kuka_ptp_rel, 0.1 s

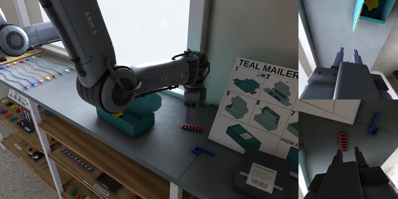R joints 8 2 3 76 -11 -84 71, 474 -264 69, 0 -1 -100, -89 -46 1, 40. L joints 10 -7 9 84 -69 -99 -33, 451 181 140, 0 0 -100, -100 6 0, 30. Torso joints 709. Base. Camera -153 -593 565, 66 54 -52, 63 -78 -2

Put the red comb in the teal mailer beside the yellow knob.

R: PTP_REL {A1 1.56, A2 0.42, A3 0.19, A4 -2.30, A5 -2.12, A6 0.89, A7 4.53}
L: PTP_REL {A1 -0.03, A2 -0.05, A3 0.04, A4 0.05, A5 -0.02, A6 -0.05, A7 -0.02}
